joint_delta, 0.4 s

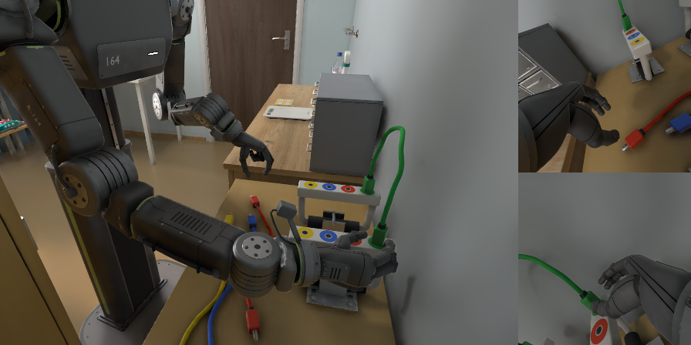R joints 25 5 -2 57 96 -33 -9, 666 -114 917, 35 93 -14, 94 -35 0, 28, tips 13 19 104, 20 59 105, 5 59 105, -8 34 55, -18 33 50. L joints -20 9 -29 129 -35 -77 64, 357 122 857, 17 -11 -98, -84 -53 -9, 33, tips 13 -17 104, 20 -62 105, 5 -62 105, -9 -33 56, -18 -33 50. Torso joints 800. Base. Camera 639 -521 1246, -34 80 -49, 92 40 0

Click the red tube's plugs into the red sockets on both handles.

R501499500498501500498500t500500500i500500500m500500500r500500500l500500500 L489398477384325462433501t500500500i500500500m500500500r500500500l500500500 B500500500
